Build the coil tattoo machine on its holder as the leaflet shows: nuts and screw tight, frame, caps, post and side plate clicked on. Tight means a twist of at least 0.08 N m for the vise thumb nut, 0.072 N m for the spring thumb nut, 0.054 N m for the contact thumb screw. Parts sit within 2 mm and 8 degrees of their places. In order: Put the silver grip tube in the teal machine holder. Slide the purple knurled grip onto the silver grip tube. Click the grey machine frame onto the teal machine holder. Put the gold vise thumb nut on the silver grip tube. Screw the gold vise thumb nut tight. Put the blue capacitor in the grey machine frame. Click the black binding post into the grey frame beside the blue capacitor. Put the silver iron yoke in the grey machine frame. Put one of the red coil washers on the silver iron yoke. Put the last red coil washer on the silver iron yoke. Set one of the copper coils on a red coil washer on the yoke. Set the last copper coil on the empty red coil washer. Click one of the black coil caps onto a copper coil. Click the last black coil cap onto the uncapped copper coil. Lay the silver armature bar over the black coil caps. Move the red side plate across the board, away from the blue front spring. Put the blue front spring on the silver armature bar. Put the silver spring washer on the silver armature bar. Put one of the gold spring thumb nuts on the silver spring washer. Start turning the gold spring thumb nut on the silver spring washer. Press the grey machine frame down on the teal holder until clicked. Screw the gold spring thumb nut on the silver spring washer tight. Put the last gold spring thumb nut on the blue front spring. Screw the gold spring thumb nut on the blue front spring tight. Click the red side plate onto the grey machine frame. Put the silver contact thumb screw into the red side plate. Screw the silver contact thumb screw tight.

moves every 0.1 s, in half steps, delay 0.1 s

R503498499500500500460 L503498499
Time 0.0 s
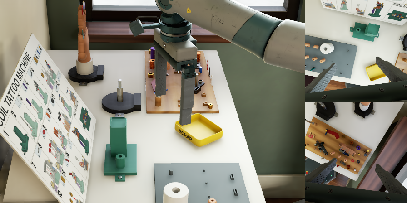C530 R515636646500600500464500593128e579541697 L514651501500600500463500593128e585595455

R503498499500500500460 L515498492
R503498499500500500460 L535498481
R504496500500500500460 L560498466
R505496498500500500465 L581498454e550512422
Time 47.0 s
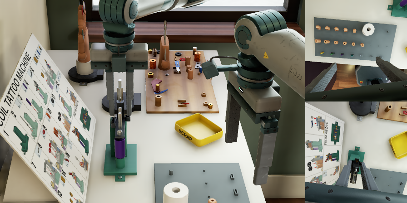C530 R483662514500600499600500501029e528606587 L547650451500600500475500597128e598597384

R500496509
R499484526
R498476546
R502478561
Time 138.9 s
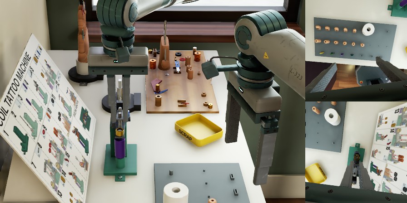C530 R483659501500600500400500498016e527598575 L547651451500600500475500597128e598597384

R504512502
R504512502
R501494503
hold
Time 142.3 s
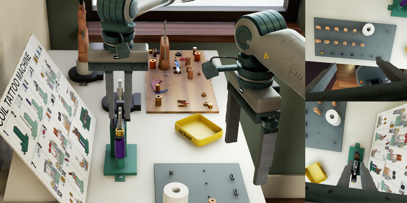C530 R484655502500600500400500498025e527597575 L547651451500600500475500597128e598597384

R515454543498504499500
R520474556498510499500
R526494572500518500500e501506573
R533506586500524500500
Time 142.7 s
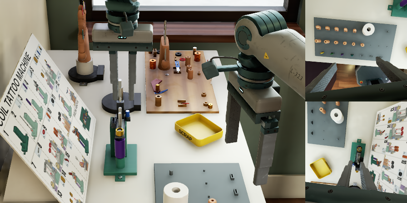C530 R486648509499600500400499502025e526595582 L547651451500600500475500597128e598597384

R538514602501528498500
R541518614501528498500
R543520620501528498500
R544520622501528498500
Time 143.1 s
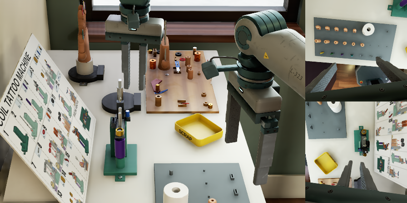C530 R492651527499600500402499518025e527598601 L547651451500600500475500597128e598597384

R547520621501528498500
R545518621501528498500
R545518621501528498500
R545520621501528498500
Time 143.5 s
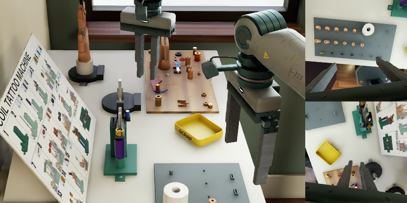C530 R500654548499600500406499535025e534602622 L547651451500600500475500597128e598597384

R545520621501528498500
R545518621500526500500
R546518619500526500500
R546518619501528498500e574482601
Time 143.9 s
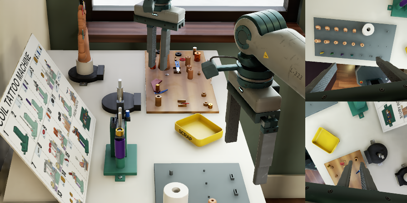C530 R508658570499600500414499550025e545603642 L547651451500600500475500597128e598597384

R544518618501528498500
R543520620501528498500
R544520618500526500500
R546518619500526500500
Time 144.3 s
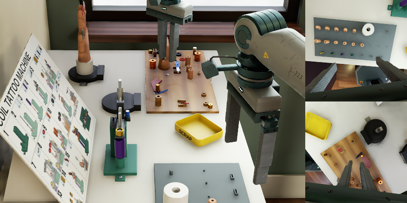C530 R515662591499600500424499565025e560599661 L547651451500600500475500597128e598597384

R546518619500528500500
R546518619500528500500
R544518618500528500500
R545516616500528500503
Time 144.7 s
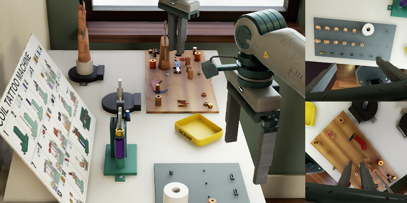C530 R523666613499600500436500577025e577592675 L547650451500600500475500597128e598597384

R542516608501528498500
R536516601500530500500
R528524601500526500500
R517534605500522500500
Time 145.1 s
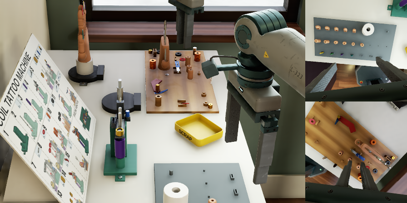C530 R530669632500600500450500587028e592582684 L547650451500600500475500597128e598597384

R508558592500516500500
R501576569500512500500
R498576537502508501500
R499560515
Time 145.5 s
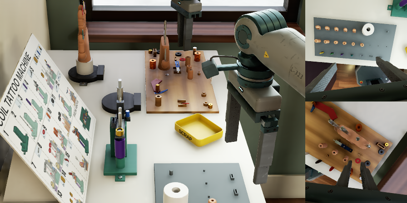C530 R531680647500600499459501591028e598577687 L547650451500600500475500597128e598597384

R504534502
R503512499
hold
hold
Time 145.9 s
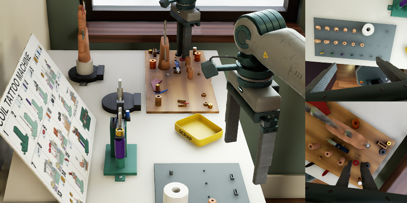C530 R530686648500600500460500592028e597580686 L547650451500600500475500597128e598597384

hold
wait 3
R503496495
hold
hold
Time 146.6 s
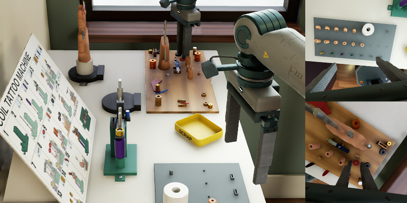C530 R531686648500600500460500592028e597580686 L547650451500600500475500597128e598597384

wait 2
R503502499
R502506501
R502510501
R501512498
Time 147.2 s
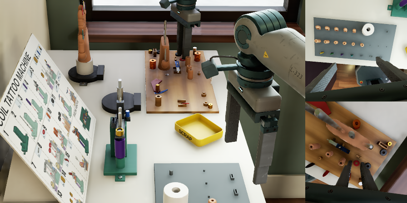C530 R531687648500600500460500592028e596580686 L547650451500600500475500597128e598597384

R501512498
R501508498
R503504499
R503502499
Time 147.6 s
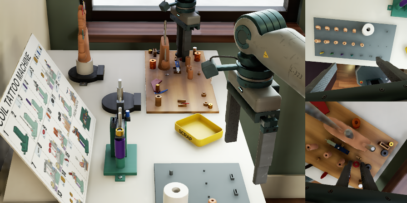C530 R530689648500600500460500592028e596581686 L547650451500600500475500597128e598597384

hold
R503500499
R503500499
R503502499
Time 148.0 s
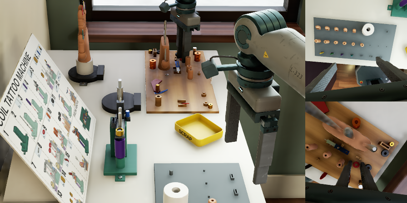C530 R530690648500600500460500592028e595582686 L547650451500600500475500597128e598597384

hold
R503498499
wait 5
R503496499
R503496499500500500497
hold
